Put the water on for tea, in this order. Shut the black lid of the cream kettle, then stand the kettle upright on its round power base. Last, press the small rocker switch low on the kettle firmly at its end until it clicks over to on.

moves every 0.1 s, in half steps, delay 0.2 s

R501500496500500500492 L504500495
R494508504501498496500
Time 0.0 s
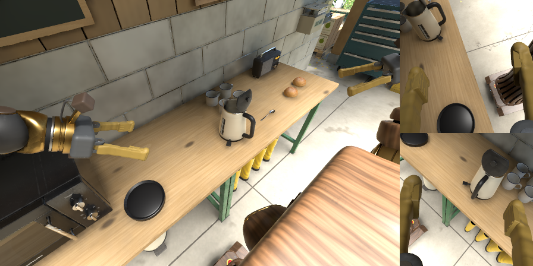C547 R606587378416549523529504596100e603513334 L459581322573557537551491415100e442520229

R480520514501496492479
R457538529501494485500
R437554543499492480481
R426568551500490477500e411532550
R420572556500488472481
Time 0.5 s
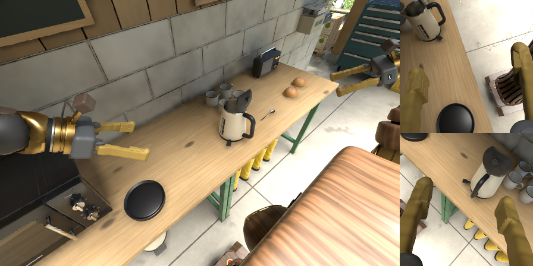C547 R601591381418554521527502596074e600514335 L459581322573557537551491415100e442520229

R417576557500488472500
R416576559502490473481
R416576559502490473500e399556543
R417574557502490473480e397562541
R416574559502488471500e397570536
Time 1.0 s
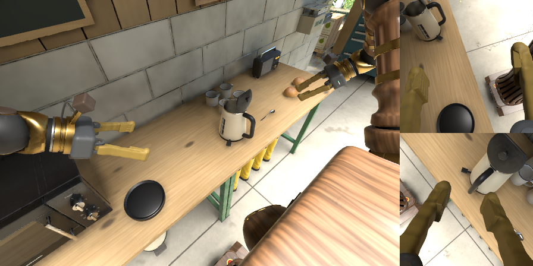C547 R582608394429569514518498598034e584519343 L459581322573557538551491415100e442520229

R416574559502488471484e403576532
R417572557502490473500e408582530
R420570554501490475491e415586528
R431560547502492477500e429582525
R448546536502494484500e446572520
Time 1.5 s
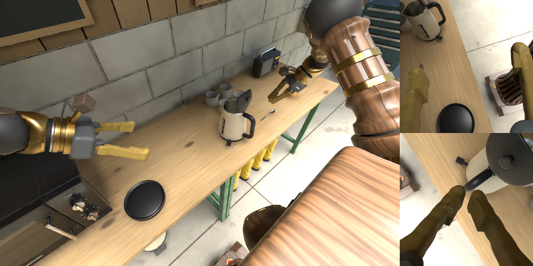C547 R564624408444582508508495600003e565531349 L459581322573557538551491415100e442520229

R468526522502496490500
R486512508502498494500
hold
hold
hold
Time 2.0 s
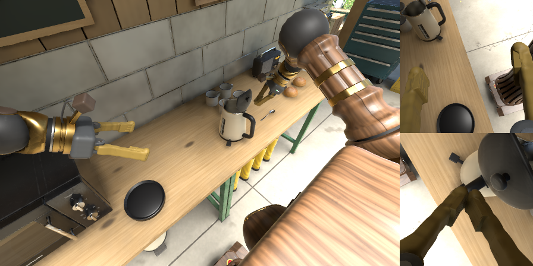C547 R554632414452588507503494600000e556540351 L459581322573557537551491415100e442520229

hold
hold
R506496496
R508494496
hold
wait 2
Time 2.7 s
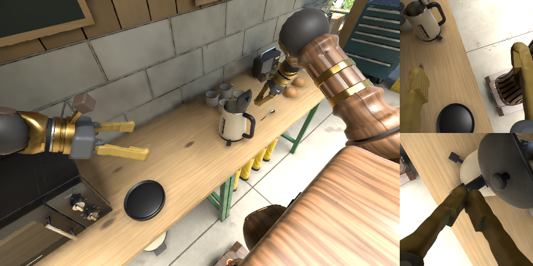C547 R555632414453588507504494600000e555540351 L459581322573557537551491415100e442520229

R487506512
R472514528
R457516546
R450512554
R444506558e493580531
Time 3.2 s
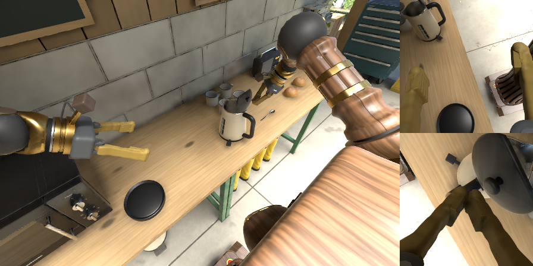C547 R552633417453588507503494600000e555541352 L459581321573557537551491415100e442520229

R442504558e494588532
R446510555
R449518551
R453526547
R462532539
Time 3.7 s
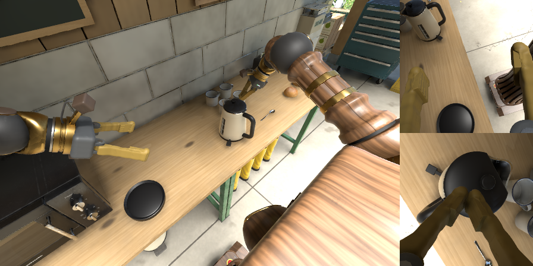C547 R539636431453588506503495600000e554552356 L459581322573557538551491415100e442520229

R476536523500502500500
R491538507
R499536497
R503532492
R506528489
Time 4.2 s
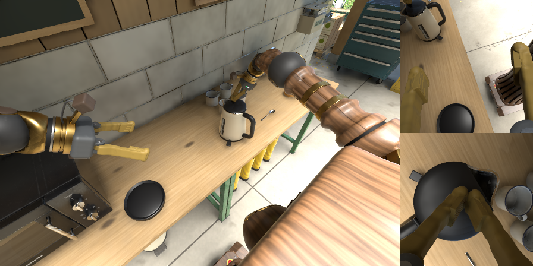C547 R532644439453588506503495600000e557565361 L459581322573557537551491415100e442520229

hold
hold
hold
hold
R512504485497502501500
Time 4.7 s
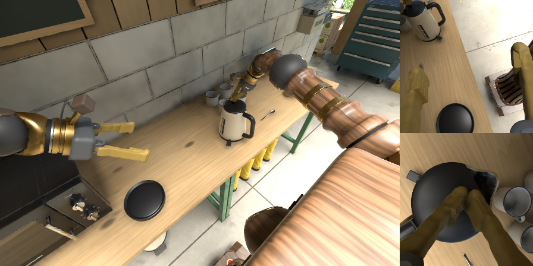C547 R532644439453588507503494600000e558567362 L460581321573557538551491415100e442520229

R518484481500498500510
R534478472501484498500
R547476466504470500514e519524511
R559486462505460498500
R560498465505456498509
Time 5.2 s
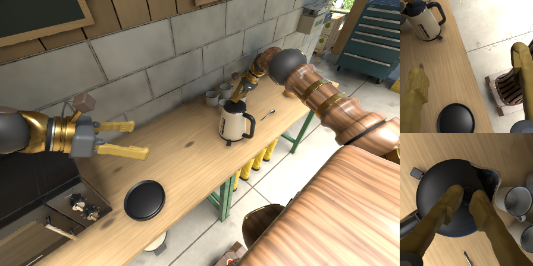C547 R534642437453588504497494600013e557563361 L459582322573557537551490415100e442520229

R559506468505456498500
R559506468505456498509
R559504467505454498500
R559506467505454498513
R560518465505454498500
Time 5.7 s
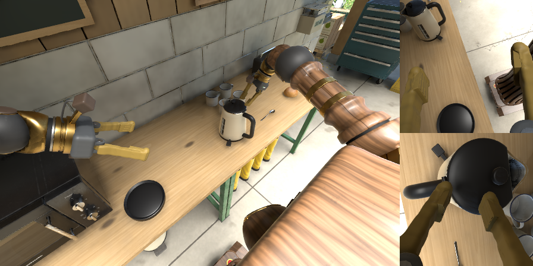C547 R547642431455589493465490593035e562563363 L459581322573557537551491415100e442520229

R558532464503456497500
R553560462503462497500
R547584460503470497500
R535604464503482499500e515598512
R524608469e516606508
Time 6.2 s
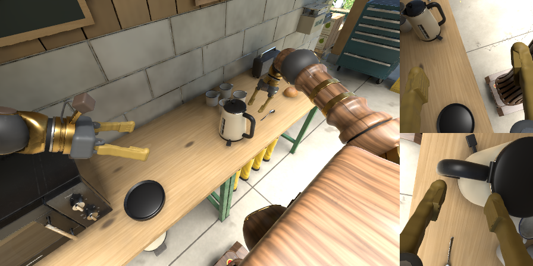C547 R559650425461590481436488576048e567566365 L459581322573557537551491415100e442520229

R513590475e514598503
R510566480
R506536485
R504514489
hold
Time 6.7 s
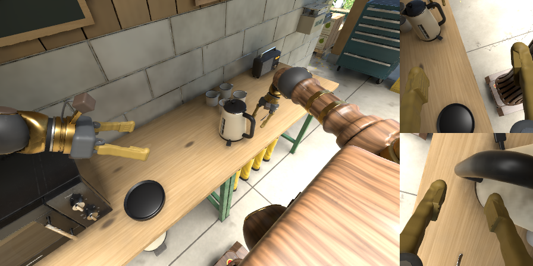C547 R563670420462590480432488572048e568579366 L459581322573557537551491415100e442520229

hold
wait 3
R500496494
hold
hold
R501496492
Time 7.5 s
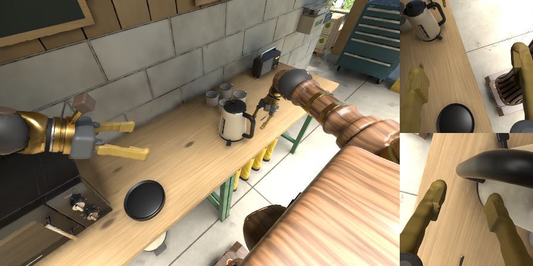C547 R563671420462590480432488573048e568580366 L459581322573557537551491415100e442520229

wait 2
R492510482
R481522472
R471528464
R469526463
R470518465
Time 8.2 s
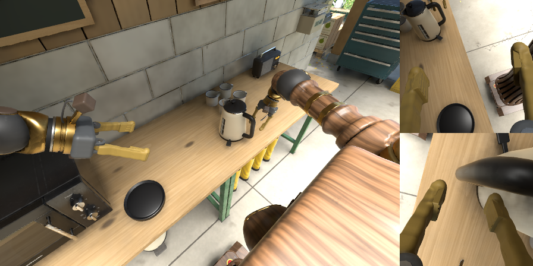C547 R561673418462590480432488573048e567580366 L459581322573557537551491415100e442520229

R475510469
R486502480
R494498487
hold
R502498494500500500460
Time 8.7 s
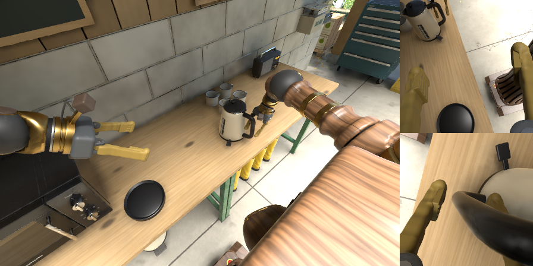C547 R555678413462590480432488573048e561579364 L459581322573557537551491415100e442520229

R502498494500500500460
R502496494502500501460
R504496495502500501470
hold
hold
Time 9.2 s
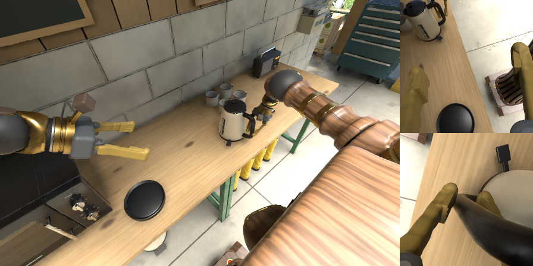C547 R554678412462590480432488573023e561579364 L459581322573557537551491415100e442520229

R501496496502500501500
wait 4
R501484496 L497516490497494501495
R502474494 L492534486496488505485
R502462494 L485558477493480508500
R503454492 L479574471490474509489
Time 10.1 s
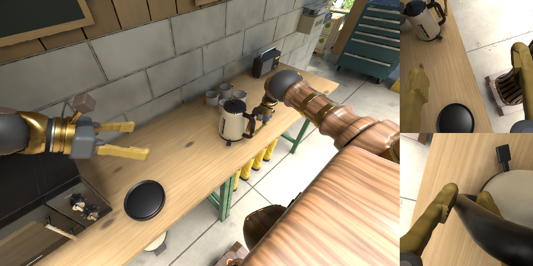C547 R554678412463591480432489573022e560579364 L459582322572558538552490415098e442520229

R498444493508500507500e492486497 L476584466488470510500
R491434490 L475590465487468512489
R476426478507496509500 L474594467487468512500
R459430461508494507500 L473596464487468512489
R435448440508490507500 L473596464487468512500
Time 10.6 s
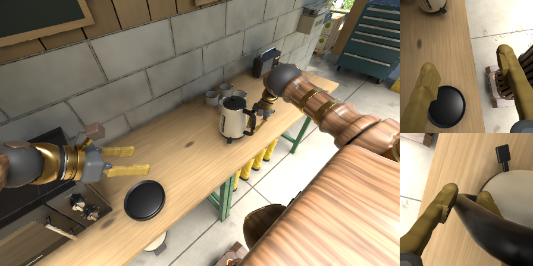C547 R554670411465591478432492573022e558573362 L455598317561565546568488427065e441520226

R415470424508486507500e433480462 L473594462487466512489
R404484413506482507500 L473594464486466514500
R400490412506482507500 L473594464486466514489
R401490410506484507500 L473594464487468512500
R401490410507484509500e438498447 L475594463487468512489
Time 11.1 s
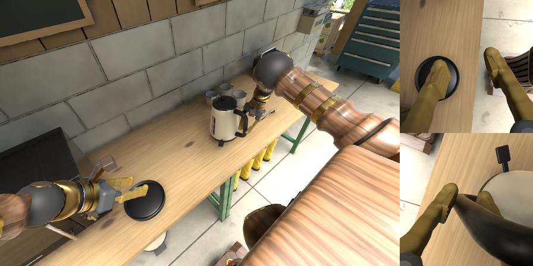C547 R539662399466591475427492568022e544562354 L448620311542575552584489447043e438523226

R402488408507484511500e445498448 L475594463487468512500
R402488408505484510500e461494460 L473594462487468512489
R403490411505484508500e484480475 L473594464487468512500
R401490410505484508500e497476486 L473594464487468512494
R400488412507484511500e502482494 L477588464487468512500
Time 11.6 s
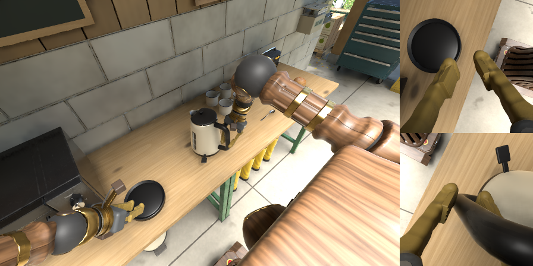C547 R517662380470591471419492558022e530556339 L442641305523583552595492470013e430533228

R400486412506484513500e503490499 L480580467488472510495
R400484412506484513500e499500502 L485562471490478509500
R401486410506484513500e497508503 L489546477493484506500
R399486409506484513500e495518507 L495526485496490505500
R399488409506484513500e491528507
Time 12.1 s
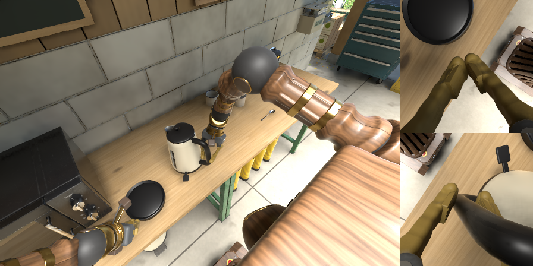C547 R495662360475591467412493548022e528549333 L436660299505588546600498492000e423548229

R399486411504484512500e485538505
R402486413504484512500e480546503
R406488414504484512500e482548502
R413490419503486514500e482552502
R427498432503490514500e485558507
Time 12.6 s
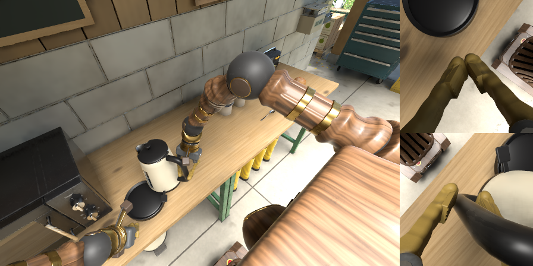C547 R473662341480591464407494536022e525551329 L435663298501589545600500497000e422551229

R443506447503494514500e487564512
R461514462504496512500e492564516
R474516473e497562520
R487508484
R496500492
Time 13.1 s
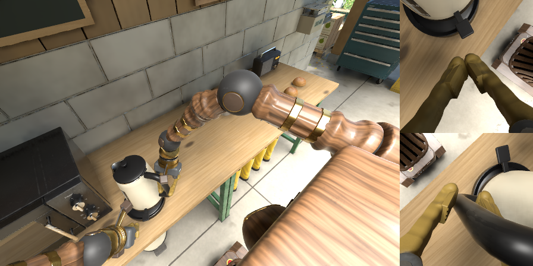C547 R457665327482591462404493529022e520559327 L435663298501589545600500497000e422551229

hold
R503490499503500514500
R503488497505500517500
hold
R503488497506500513500
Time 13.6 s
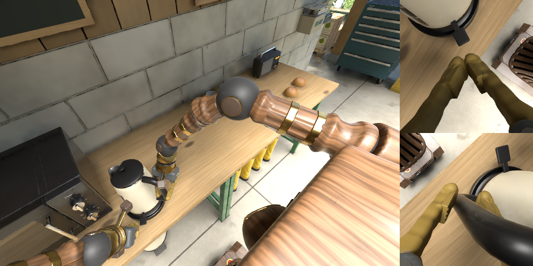C547 R455667325481591462404492528022e520562328 L435663298501589545600500497000e422551229

hold
R503490497504500512500
hold
hold
hold
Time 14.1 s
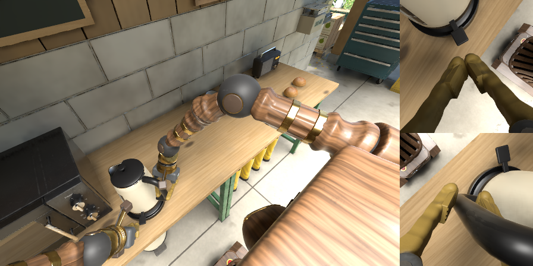C547 R455667325478590463405489528022e521561329 L435663298501589545600500497000e422551229

hold
R501488498 L505500491
R501488498 L507498488
R501488498504500512500
hold
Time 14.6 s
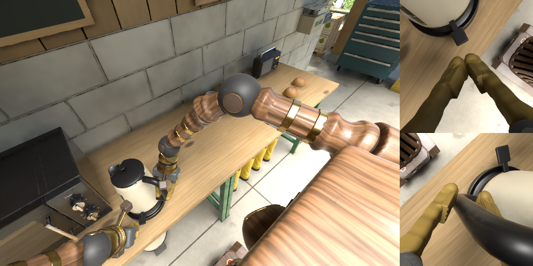C547 R455667325478590463405488528022e521561329 L435663298501589545600500497000e422551229

hold
L505500493500500500500
hold
hold
R501496496 L505500493
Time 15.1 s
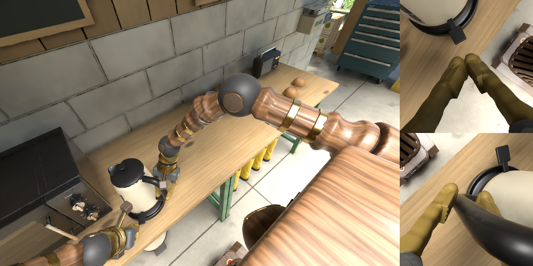C547 R455667326477590463405488529022e521561329 L436663297501589545600500497000e422551228

R501508496
R504516495
R504518495e496568511 Le508500537
R504516495
R502522494502500501526e498566512
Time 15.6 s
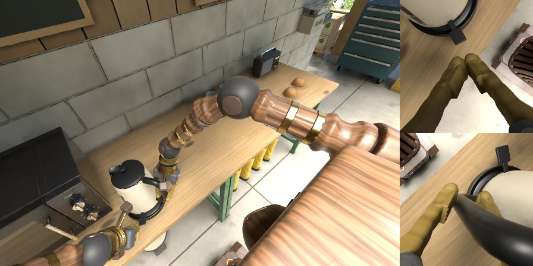C547 R454670325477590463405488528022e521563329 L436663297501589545600500497000e421551228

R502514494e498556510
hold
hold
hold
R506500496499500502500
